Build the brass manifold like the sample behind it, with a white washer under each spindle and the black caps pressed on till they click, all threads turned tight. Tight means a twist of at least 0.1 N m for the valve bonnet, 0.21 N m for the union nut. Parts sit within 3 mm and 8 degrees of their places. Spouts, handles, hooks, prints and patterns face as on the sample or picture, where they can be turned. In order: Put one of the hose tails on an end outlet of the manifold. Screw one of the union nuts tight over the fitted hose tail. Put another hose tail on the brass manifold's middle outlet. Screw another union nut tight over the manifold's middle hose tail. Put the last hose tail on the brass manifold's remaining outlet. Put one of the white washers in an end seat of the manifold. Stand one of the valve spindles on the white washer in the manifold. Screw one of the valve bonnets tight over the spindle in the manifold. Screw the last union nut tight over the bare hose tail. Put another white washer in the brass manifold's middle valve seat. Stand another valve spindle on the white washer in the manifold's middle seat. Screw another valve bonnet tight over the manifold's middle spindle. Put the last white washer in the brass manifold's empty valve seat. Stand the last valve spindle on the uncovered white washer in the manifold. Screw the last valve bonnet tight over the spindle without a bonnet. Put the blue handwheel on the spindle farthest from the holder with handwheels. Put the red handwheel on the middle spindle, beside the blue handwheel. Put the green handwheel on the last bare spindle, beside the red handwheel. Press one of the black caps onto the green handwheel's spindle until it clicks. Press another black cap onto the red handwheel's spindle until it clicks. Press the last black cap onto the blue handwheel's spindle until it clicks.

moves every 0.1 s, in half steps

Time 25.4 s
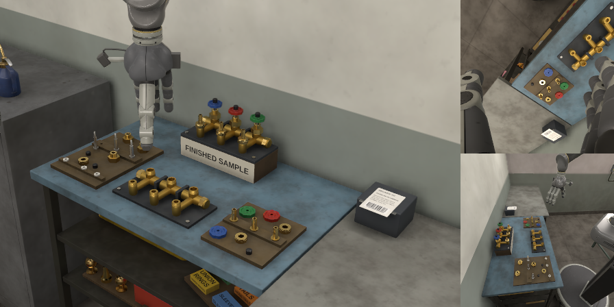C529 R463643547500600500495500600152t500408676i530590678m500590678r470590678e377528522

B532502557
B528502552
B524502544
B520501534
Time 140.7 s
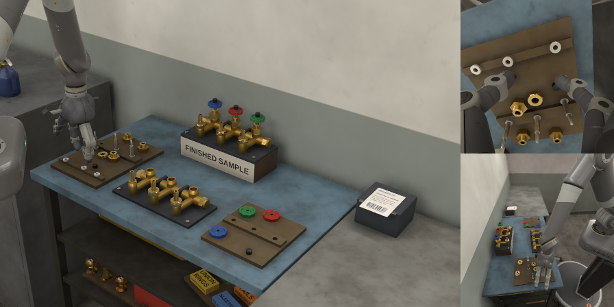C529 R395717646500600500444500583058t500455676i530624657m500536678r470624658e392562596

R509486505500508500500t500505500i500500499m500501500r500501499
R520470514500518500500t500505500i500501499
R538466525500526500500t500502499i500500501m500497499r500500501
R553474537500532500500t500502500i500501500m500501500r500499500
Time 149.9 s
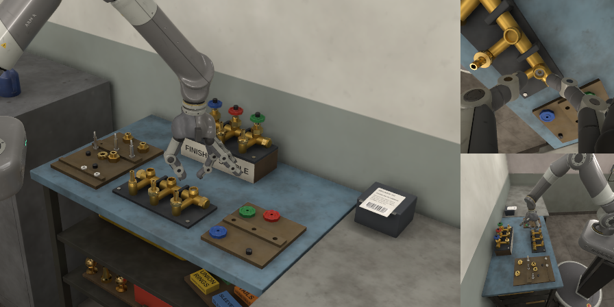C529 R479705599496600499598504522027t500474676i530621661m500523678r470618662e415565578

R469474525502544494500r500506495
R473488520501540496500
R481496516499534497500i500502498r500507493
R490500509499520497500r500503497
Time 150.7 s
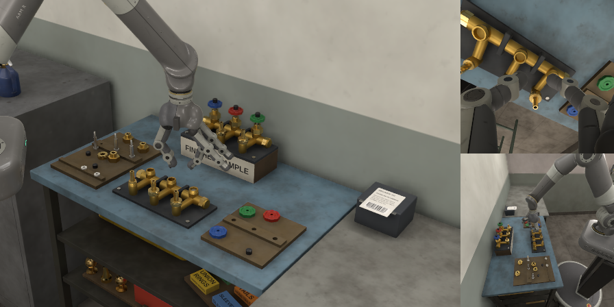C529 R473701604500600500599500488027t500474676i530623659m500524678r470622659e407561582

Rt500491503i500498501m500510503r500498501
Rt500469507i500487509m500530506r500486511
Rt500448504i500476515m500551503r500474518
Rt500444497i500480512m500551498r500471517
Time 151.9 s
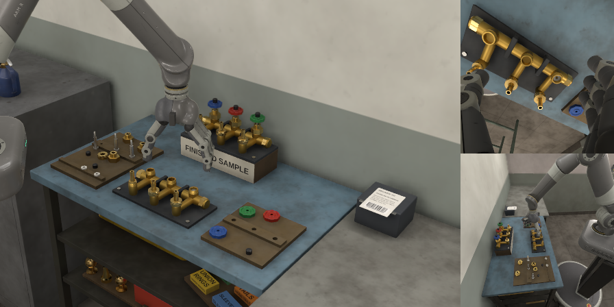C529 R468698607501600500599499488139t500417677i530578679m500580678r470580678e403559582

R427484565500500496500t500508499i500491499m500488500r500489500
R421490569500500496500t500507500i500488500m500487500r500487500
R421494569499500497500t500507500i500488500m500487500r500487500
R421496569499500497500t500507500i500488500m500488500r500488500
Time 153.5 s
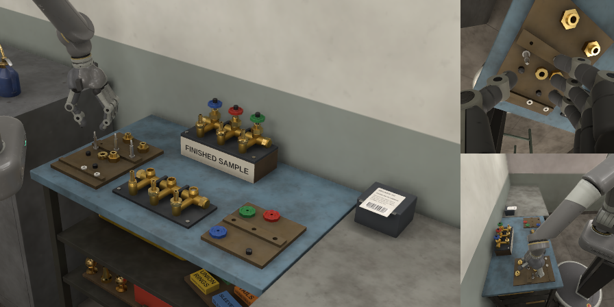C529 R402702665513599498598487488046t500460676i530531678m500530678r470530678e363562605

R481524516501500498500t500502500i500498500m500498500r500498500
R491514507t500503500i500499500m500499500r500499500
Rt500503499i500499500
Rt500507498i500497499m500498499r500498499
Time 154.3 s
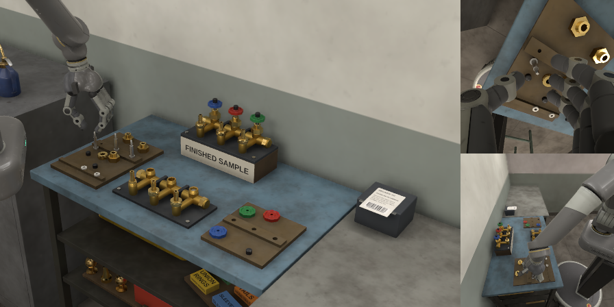C529 R399706668514599498598486488035t500469675i530527678m500527678r470527678e362565608

R502538501t500511500i500488500m500488500r500488500
R502542501t500512500i500489500m500488500r500488500
R501538498t500504500i500495500m500494500r500494500
R498530499t500504500i500496500m500497500r500497500
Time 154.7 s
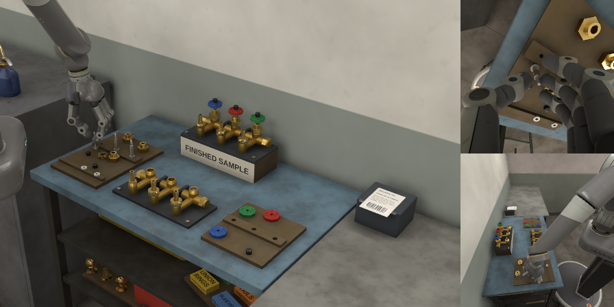C529 R399714668514599498598486488010t500481676i530515678m500514678r470514679e363569613

R498520499t500501499i500499499r500498499
R500510500t500505499i500497499m500497499r500497499
Rt500508497i500496498m500495498r500495498
Rt500509496i500495498m500493497r500495498
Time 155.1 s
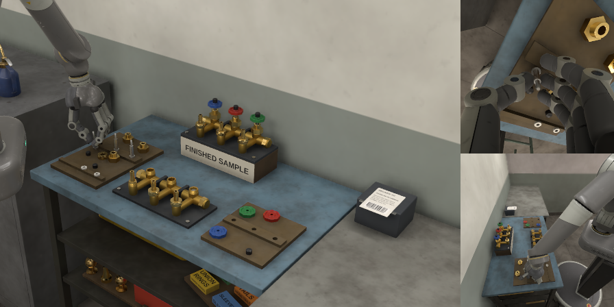C529 R399717668514599498598486488007t500483675i530512677m500514678r470512678e363571614

Rt500508497
Rm500492497
Rt500506498i500499500
Rm500491497r500499500
hold
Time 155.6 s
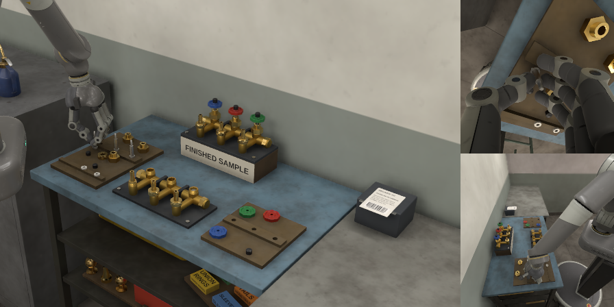C529 R399717668514599498598486488005t500486674i530508676m500514678r470508676e363571614

R500496500
R501480498500502500500
R507462494500504500500
R526452476500508500500
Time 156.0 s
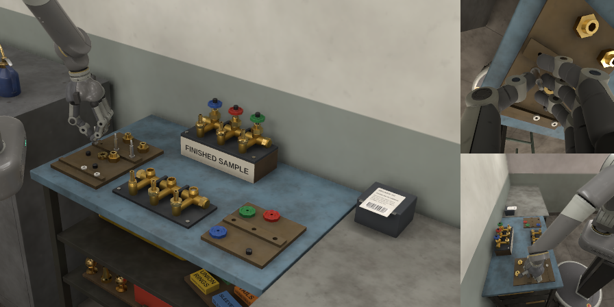C529 R400712667514599498598486486005t500486674i530508676m500514679r470507676e363568612

R548448456501512498500
R564456443499514497500
R571468437498514499500
R575476436498512499500
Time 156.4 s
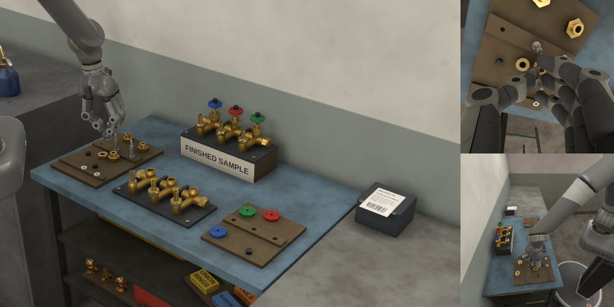C529 R415703654515599497596485476005t500486674i530508676m500514679r470507676e367561603

R576480434498512499500
R574486434499512497500
R574490434499512497500
R576492434498512499500i500499500m500490496
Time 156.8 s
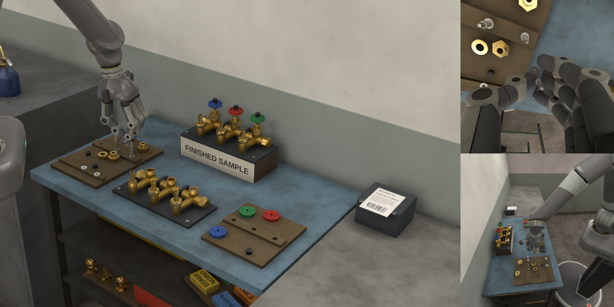C529 R430700641515599495593484468005t500486674i530508676m500514679r470507676e374558597

R576492432500512500500
R576494432499512497500
R576496434499512497500
R576500434499512497500
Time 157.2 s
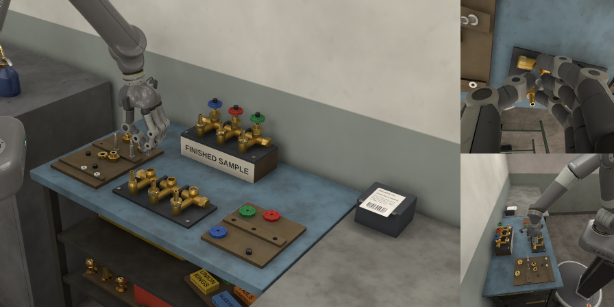C529 R447699626515599493590483460005t500486674i530507676m500514678r470507676e382557593

R576502432499512497500
R576502432499512497500e538510495
R574504434499512497500e540512496
R571508437498512499500e544514495
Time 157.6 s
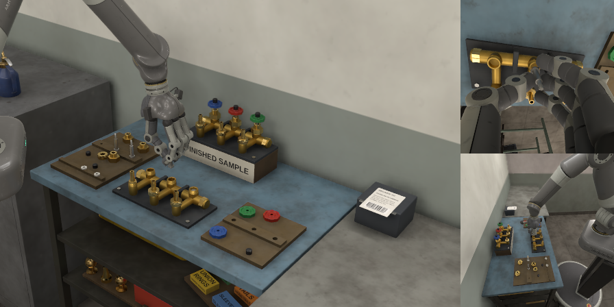C529 R466700609516598491585482451005t500486674i530507676m500514678r470507676e391559591

R569510440500514500500e544516495
R560512448501512498500
R548514458499510497500
R532514471499510497500
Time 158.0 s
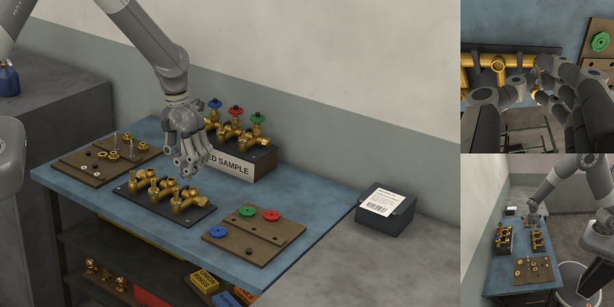C529 R477702599515598489581482444005t500486674i530507676m500514678r470507676e401562591

R520516482499508497500
R510510491
hold
hold
hold
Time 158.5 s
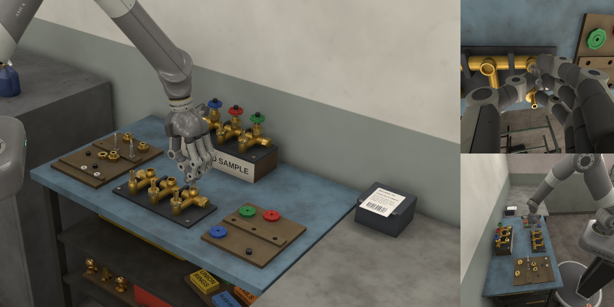C529 R480705596516598488578481441005t500486674i530507676m500514678r470507676e403564591

R499508497506500500500
R500514496511500500500
R500516496507500498500
R498516499t500505499m500489496r500499500
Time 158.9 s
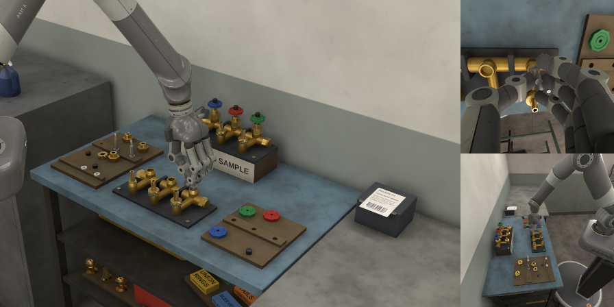C529 R480707596516598493578483440005t500486674i530507676m500514678r470507676e406564589

R499514502
R500510500
hold
hold
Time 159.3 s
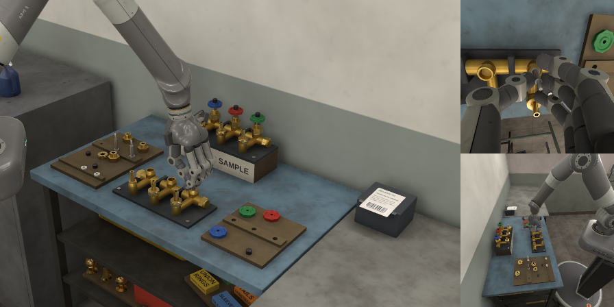C529 R480709596516598493578483440005t500485675i530507676m500514678r470506676e407565589

hold
hold
Rt500505498m500491497
R500500500502502501500t500502499m500497499
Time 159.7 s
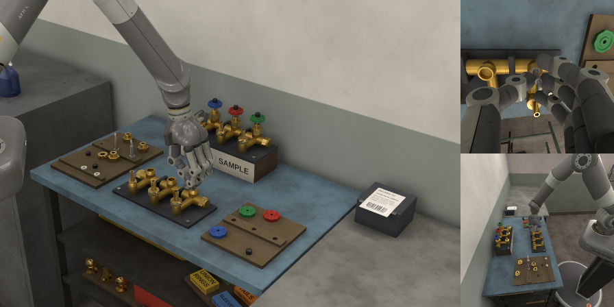C529 R480709596516598493578483440005t500485675i530507676m500514678r470506676e407565589

Rt500499500i500501500m500501500r500501500
R500500500500502500500t500498500i500503500m500502500r500503500
R500500500t500496500i500504500m500503499r500504500
R500498500t500495500i500505500m500504499r500505500
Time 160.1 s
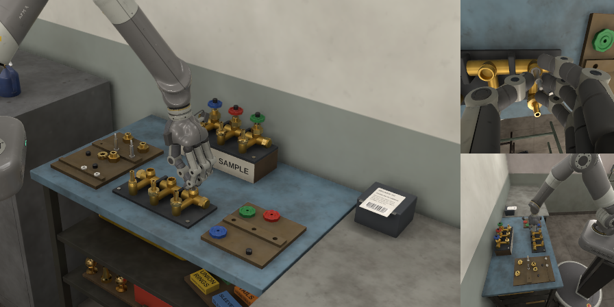C529 R480709596516598493577483439010t500483675i530509676m500516679r470508676e407565589

R500480500t500487500i500515501m500511499r500516501
R494460504500502500500t500484501i500520502m500515500r500521502
R475442521501508503500i500517502
R456438539502512505500i500510501r500510501
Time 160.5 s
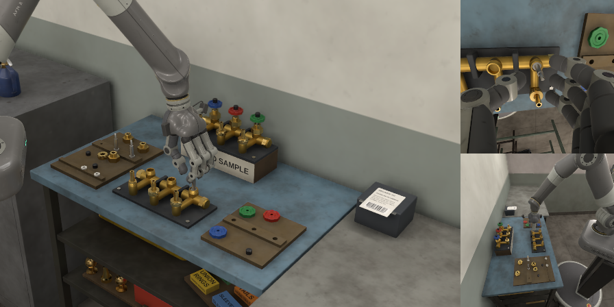C529 R477701598515599494576484437037t500470676i530527678m500530678r470527678e401561588

R439452554502514505500m500502500
R427472565502514507500r500502500
R424488568502514507500i500501500
R423498569502514505500
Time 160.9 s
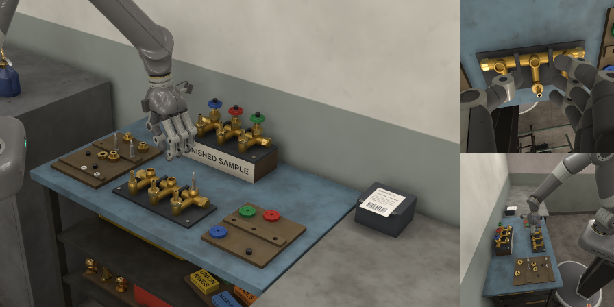C529 R464694610511599494570488430042t500466676i530531678m500532678r470531678e389556589

R424506568502514505500
R424512568502512505500
R424518568502512505500
R422522567504512506500
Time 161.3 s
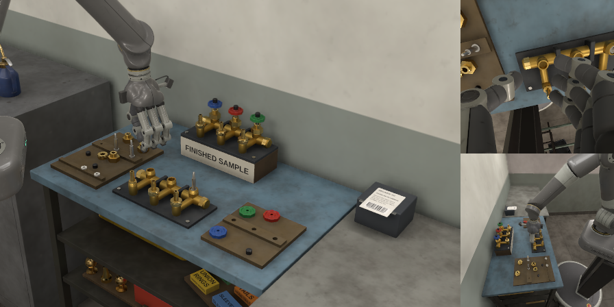C529 R445696627507600495562492422042t500466676i530532678m500532678r470531678e381557594

R424524568504512506500
R426528566505514504500
R430534561505514504500
R432538558505512504500
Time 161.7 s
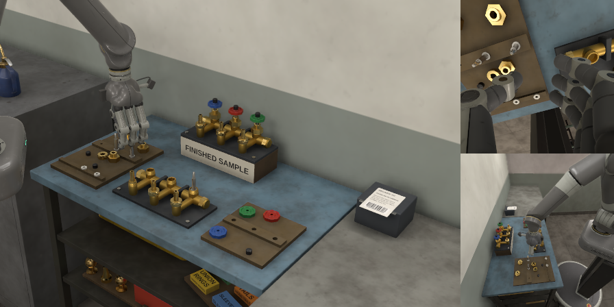C529 R428703642503600497553496415042t500466676i530532678m500532678r470531678e375560601

R444538547503510503500
R458536538503510503500
R474534524503508503500
R485530512503506503500
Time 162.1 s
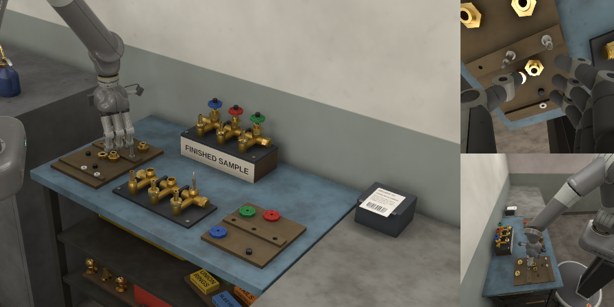C529 R418711650501600499547498412043t500466676i530532678m500532678r470531678e372566608

R494516504
hold
hold
hold
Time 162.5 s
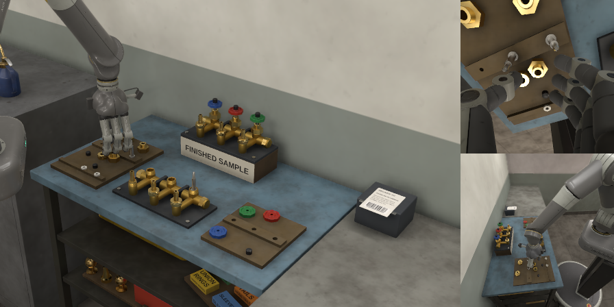C529 R417713651500600500545500411043t500466676i530532678m500532678r470531678e373567609

hold
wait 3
R501514498t500509500i500492500m500491500r500492500
R501528498t500513500i500488500m500488500r500488500
R500528500t500513500i500488500m500488500r500488500
